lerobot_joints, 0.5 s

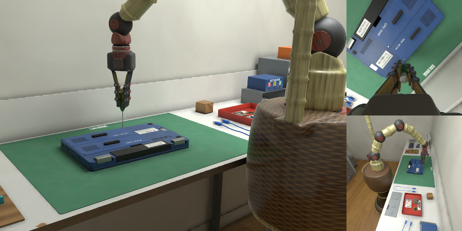R joints -26 29 29 75 0 47 -103, 621 289 134, 0 0 -100, 77 64 0, 13. Torso joints 260. Base. Camera -498 965 448, 74 -61 -27, -63 -78 2
{"j1.pos": -26.1, "j2.pos": 29.2, "j3.pos": 28.8, "j4.pos": 75.0, "j5.pos": -0.3, "j6.pos": 46.8, "j7.pos": -103.5, "grip.pos": 10, "t1.pos": 260.4, "forward.pos": 0.0, "left.pos": 0.0, "turn_left.pos": 0.0}

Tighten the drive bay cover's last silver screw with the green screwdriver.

{"j1.pos": -26.1, "j2.pos": 30.3, "j3.pos": 29.2, "j4.pos": 74.5, "j5.pos": 0.0, "j6.pos": 46.2, "j7.pos": -92.7, "grip.pos": 1, "t1.pos": 260.1, "forward.pos": 0.1, "left.pos": 0.0, "turn_left.pos": 0.0}
